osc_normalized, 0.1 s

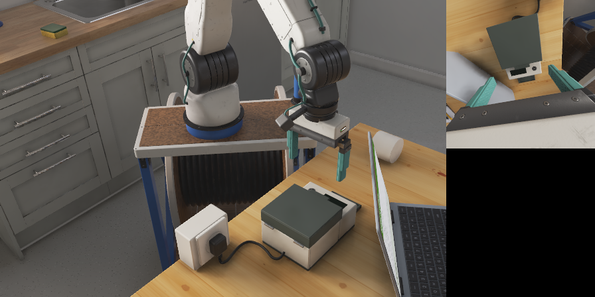R 647 203 197, 0 0 -100, -71 -71 0, 110. Camera 1441 56 801, -82 -5 -57, 0 100 -7

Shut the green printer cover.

done
